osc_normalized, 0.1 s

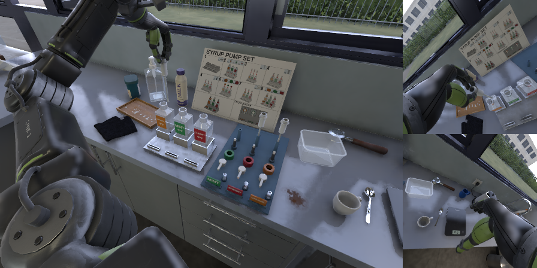R 584 -107 372, 0 0 -100, 100 0 0, 96, tips 15 -12 123, 21 106 124, 4 106 125, -13 107 122, -28 104 102. L 414 628 345, 3 1 -100, -94 -35 -3, 13, tips 15 -32 124, 24 -60 125, 6 -59 125, -10 -43 56, -22 -42 51. Base. Head 48 41. Camera 79 66 577, 50 56 -66, 74 -67 0

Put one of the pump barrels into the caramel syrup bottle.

[0.000, 0.000, 0.000, 0.000, 0.000, 0.000, -1.00, 0.000, 0.000, 0.000, 0.000, 0.000, 0.000, 0.000, 0.000, 0.000, 0.000, 0.000, 0.000, 0.000, 0.000, 0.000, -0.020, 0.024, 0.000, 0.003, -0.006, 0.000, 1.00, 0.000, 0.000, 0.000, 0.000, 0.000, 0.000, 0.000, 0.000, 0.000, 0.000, 0.000, 0.000, 0.000, 0.000, 0.000, 0.000, 0.000, 0.000, 0.000, 0.000]
